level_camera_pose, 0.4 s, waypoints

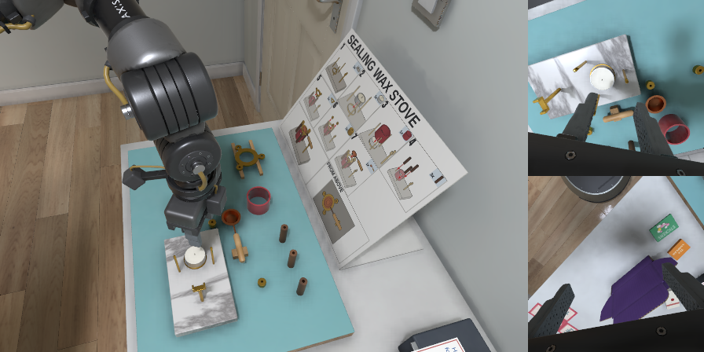R -49 301 -145, 0 100 0, 28 0 96, 110. L -87 536 317, -1 100 2, 25 -1 97, 46. Base. Camera 663, 3 78 63, 100 -4 0
R488575214500600500528500596110 L478634329499600502525499597046 B500500500

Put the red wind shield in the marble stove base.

L500637355500600500525500597066
